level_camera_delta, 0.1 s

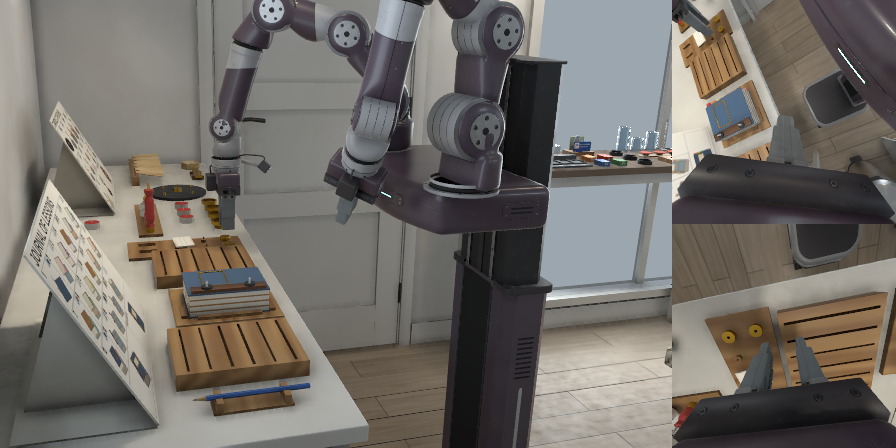R -239 479 1606, 0 100 -1, 29 -1 -96, 34. L 24 353 1254, -19 85 49, 89 36 -28, 0. Base. Camera 1426, 1 28 96, 100 -3 0

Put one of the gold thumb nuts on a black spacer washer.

R502515529501500500500 L500500500500500500501 B500500500
